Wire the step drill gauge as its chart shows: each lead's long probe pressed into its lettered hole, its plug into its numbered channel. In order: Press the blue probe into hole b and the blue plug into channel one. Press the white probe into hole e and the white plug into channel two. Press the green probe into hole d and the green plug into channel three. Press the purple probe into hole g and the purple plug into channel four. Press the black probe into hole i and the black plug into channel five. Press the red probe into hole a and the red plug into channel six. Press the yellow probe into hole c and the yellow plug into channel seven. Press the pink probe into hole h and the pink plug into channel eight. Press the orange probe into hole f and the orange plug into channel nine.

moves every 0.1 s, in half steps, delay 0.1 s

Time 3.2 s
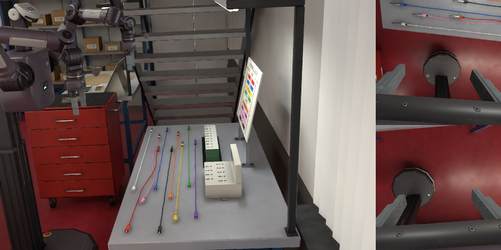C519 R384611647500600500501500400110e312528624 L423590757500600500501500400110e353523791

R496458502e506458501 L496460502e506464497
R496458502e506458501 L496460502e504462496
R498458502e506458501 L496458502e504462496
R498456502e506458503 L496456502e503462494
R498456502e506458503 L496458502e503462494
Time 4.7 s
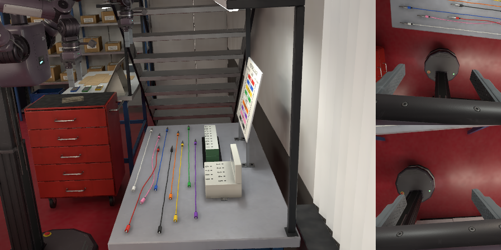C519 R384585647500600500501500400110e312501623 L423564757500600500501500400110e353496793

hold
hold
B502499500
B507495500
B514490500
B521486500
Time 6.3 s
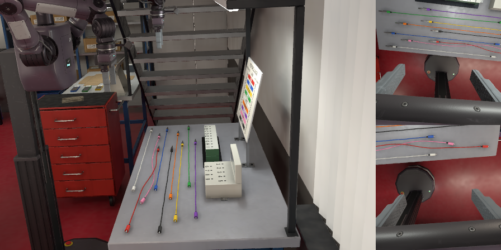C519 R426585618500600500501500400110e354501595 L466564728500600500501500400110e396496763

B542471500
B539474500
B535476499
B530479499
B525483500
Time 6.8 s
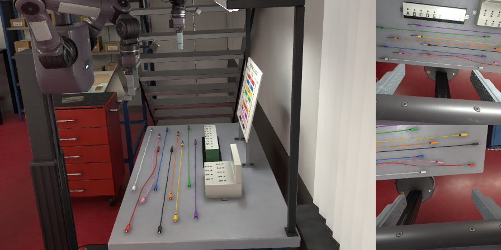C519 R449585602500600500500500400110e377501579 L489564712500600500500500400110e419495748

B519487500
B513491500
B506496500
hold
hold
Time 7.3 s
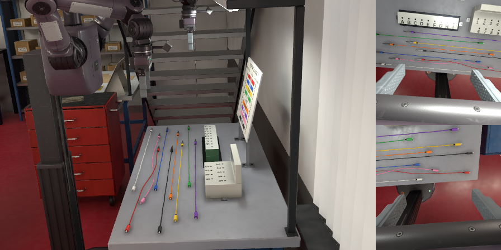C519 R459585595500600500500500400110e386501573 L499564705500600501500501400110e428495742

hold
hold
hold
hold
hold
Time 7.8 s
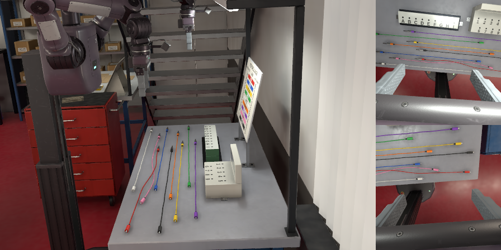C519 R458585596500600500500500400110e386501573 L498564706500600500500500400110e428496741

hold
hold
R494498503500500500460 L493500507500500500460
R494500497500500498460 L493508511500502500460
R492504487502502498460 L492520517500504502460
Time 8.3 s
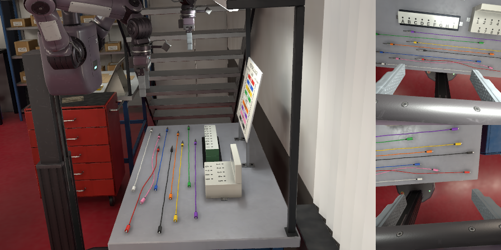C519 R458585596500600500500500400110e386501573 L498564706500600500500500400110e428496742

R487506477502504496500 L484536534500508502460
R481512470503506494500 L474552551500514502460
R470520469505506493460e456520483 L465568568498518504460
R466530470509504491460e450520488 L459582581499520506460
R469540479511500491460 L458590587501524506467
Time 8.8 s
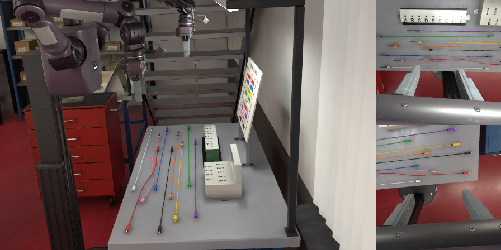C519 R454589588504600504496504400073e378506568 L493576717497600501490500401052e428498757

R477550493513498492460 L458594587503526506500
R483558506515496494460 L460594587503526506500e499542566
R488562519516492496471e495548472 L461594585503526508500e502552568
R494564537516486496500 L460596587503526508500e501556562
R498566551516482496500 L460596589503528506500e499562561
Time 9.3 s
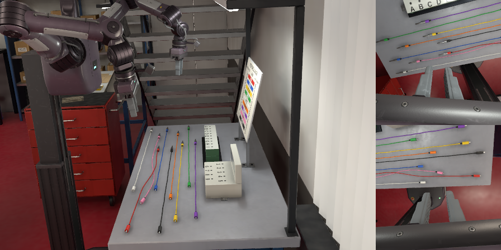C519 R449603587510598518500518402019e369518561 L482602741491600503466500406019e427509778

R499566566516478498500 L460596589503530506500e496564557
R502564574514474498500 L461592585505530507500e497564547
R503552564508476499500 L467574566505526506500e498556534
R502538550506480499500 L475554547504520504500e497542525
R501532544504482500500 L480544540504516504500e498534518
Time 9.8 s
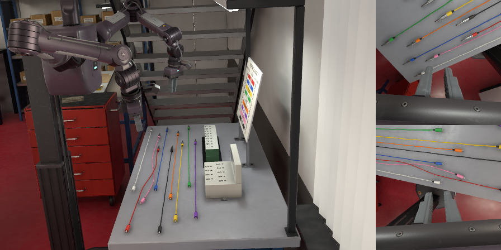C519 R450621604506594533521531407018e379532555 L472628763487599509442500419019e425526793

R499532544504482500500 L480544538502516502500e496536519
R498530538502484502500e537676492 L482540534502516502500e498528514
R496528533500484502500e537666506 L485534530504514502500e501522508
R494526533498482502500e540592514 L487530528504512502500e499524508
R494524535498482500500e542542513 L487530528502512502500e499526508
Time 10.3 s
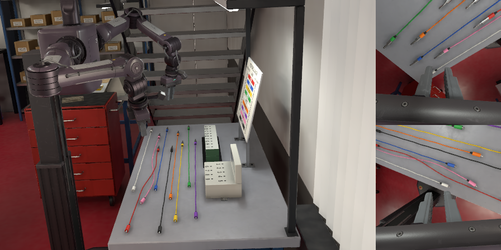C519 R450630616499593536536534413018e388564552 L467640773486598514430500429019e423535798

R496522535498482500500e542530511 L485532530502514502500e501520506
R496526535498482502500e544526513 L485534528502514502500e500520504
R494534537496478502500e554522518 L484538532502516504500e497530508
R491546543492470503500e567518525 L482546538504522504500e491540509
R491552545490466503500e578518531 L481554542506526503500e491544511
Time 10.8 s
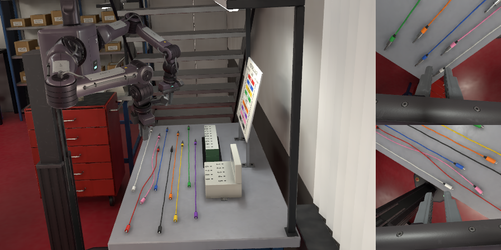C519 R449638626491594533551533421018e400571556 L463649781485597519421500439019e421542801

R489556546486464504500e585516539 L481556544506528503500e491544511
R486568540480456502500e599510553 L479560545508532503500e489544511
R485580530472448503500e609506570 L479564547508536503500e487544510
R490586517466442500500e613502590 L481562544510540503500e487542508
R498588504462438498500e609498606 L484558538510542501500e489540505
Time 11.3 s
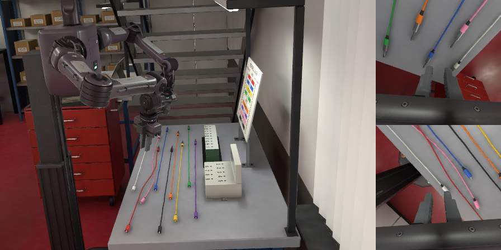C519 R447657637479597511579523443018e425575569 L458666793488595529406499465019e418554804

R509580495459442495500e600492618 L487550528510540501500e488534503
R519566494461446490500e584484623 L490538519510534499500e492528503
R526550495469454489500e564482618 L493526511508524499500e496520500
R526534499477466491500e544482602 L496518504506512499500e506516495
R520522500483476494500e527488577 L498510500504504500500e508512495
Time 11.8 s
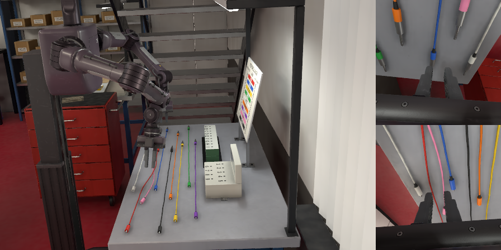C519 R452677637491594466599505486018e449572600 L456679801499592540400500498019e414562806

R512514501489484495500e514496549 L498504498
R504506502e507496527
hold
hold
L498498498
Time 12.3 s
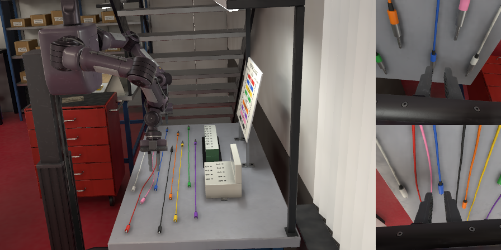C519 R456681638499591457600500499018e453570612 L456681802500591542400500500019e414564805

hold
hold
R498500496
R495500494 L496496496
hold
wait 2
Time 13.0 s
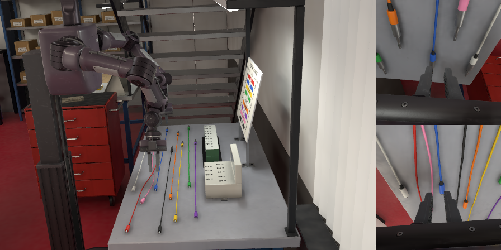C519 R455681638499591458600500499018e453570612 L455681801500591542400500500019e414564805

R499506492 L502504502
R502514484 L507512507502502500500
R505524473 L510522513
R504534467500498500500 L512528517
R503538470 L508532519502502500500
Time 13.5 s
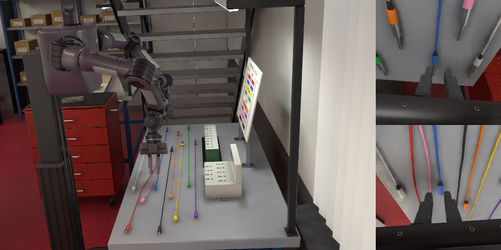C519 R456684635499591458600500499018e453571610 L457684803500591542400500500019e416565804

R501536474 L504534518
R500530480 L500530514
R498524486 L499522508
R497518492 L498514504
R498510496 L498508502
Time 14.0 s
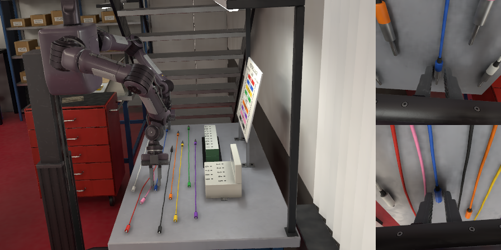C519 R457693628499591457600500500018e451576609 L458693808500590543400500501019e419570802

R498504496
hold
hold
R500502496500500498482 L500498496500500500481
hold
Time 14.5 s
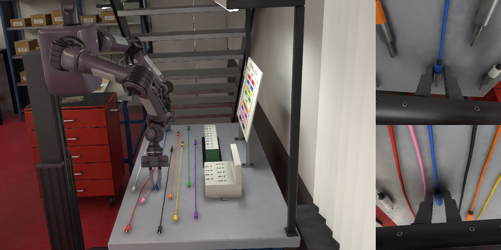C519 R457694628499591458600500500018e451577609 L458694809500590543400500501019e419570801

hold
hold
R496500500
hold
hold
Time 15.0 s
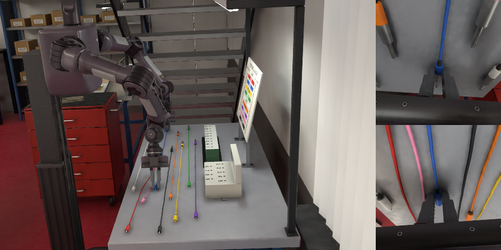C519 R457695628500590457600500500012e451577609 L459695808500590543400500501012e419570801

hold
hold
hold
hold
hold
hold
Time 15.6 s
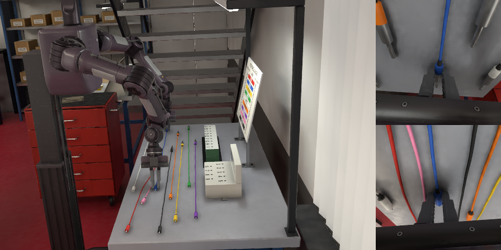C519 R457695628500590457600500500012e451577609 L458695808500590543400500501012e419570801

hold
hold
R500484502 L498482496
R501464506 L501464490
R507436507504502500500e509456487 L506436483498498500500
